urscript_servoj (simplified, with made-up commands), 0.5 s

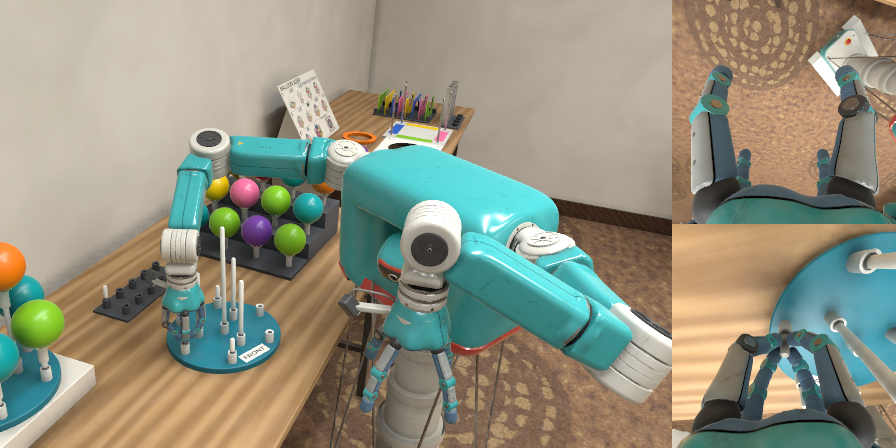R joints 80 60 -89 99 -90 70 76, 473 -267 806, -1 1 -100, -93 36 1, 10, tips 0 -12 124, 13 0 124, 0 12 123, -10 0 124. L joints 81 72 -43 100 -77 115 -40, 439 331 1083, 0 0 -100, 0 -100 0, 126, tips 0 73 123, 73 0 123, 0 -73 123, -73 0 123. Torso joints 383. Base. Camera 934 735 1602, -59 -68 -43, -78 62 7
right: servoj([1.3976, 1.0533, -1.5517, 1.7354, -1.5730, 1.2162, 1.3269])
right: rq_move(234)
right: set_thumb([0.000, -0.012, 0.124])
right: set_index([0.013, 0.000, 0.124])
right: set_middle([0.000, 0.012, 0.123])
right: set_ring([-0.010, 0.000, 0.124])
left: servoj([1.4191, 1.2500, -0.7582, 1.7400, -1.3420, 2.0130, -0.6895])
left: rq_move(0)
left: set_thumb([0.000, 0.073, 0.123])
left: set_index([0.073, 0.000, 0.123])
left: set_middle([0.000, -0.073, 0.123])
left: set_ring([-0.073, 0.000, 0.123])
set_torso([0.383])
set_base([0.000, 0.000, 0.0000])

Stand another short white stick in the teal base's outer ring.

right: servoj([1.4610, 1.1199, -1.4994, 1.6582, -1.4697, 1.3128, 1.2353])
right: rq_move(174)
right: set_thumb([0.000, -0.027, 0.124])
right: set_index([0.027, 0.000, 0.123])
right: set_middle([0.000, 0.027, 0.123])
right: set_ring([-0.027, 0.000, 0.124])
left: servoj([1.4198, 1.2493, -0.7585, 1.7401, -1.3420, 2.0133, -0.6886])
